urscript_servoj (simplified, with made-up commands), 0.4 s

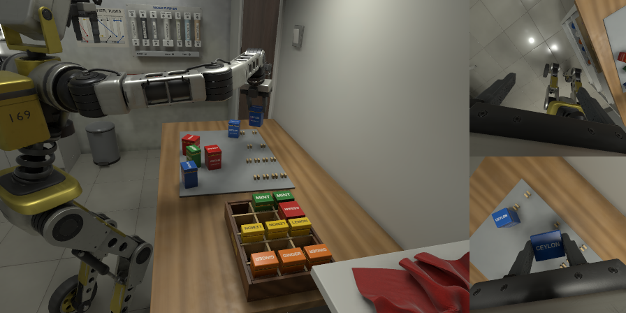R joints 99 50 -93 64 -88 76 3, 606 -378 191, 34 6 -94, 19 -98 1, 49. L joints -9 139 42 101 144 -100 39, 325 240 411, 0 0 -100, 0 -100 0, 110. Torso joints 373. Base. Camera -294 -850 507, 75 47 -47, 55 -83 4
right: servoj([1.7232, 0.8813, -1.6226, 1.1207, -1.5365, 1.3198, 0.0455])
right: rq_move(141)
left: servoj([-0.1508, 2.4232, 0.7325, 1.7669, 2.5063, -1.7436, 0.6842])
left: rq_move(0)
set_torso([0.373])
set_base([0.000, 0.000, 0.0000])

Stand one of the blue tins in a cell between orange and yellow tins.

right: servoj([1.7925, 1.2961, -1.6507, 1.5138, -1.4885, 1.3595, -0.1013])
right: rq_move(164)
set_base([0.000, 0.000, 0.0004])
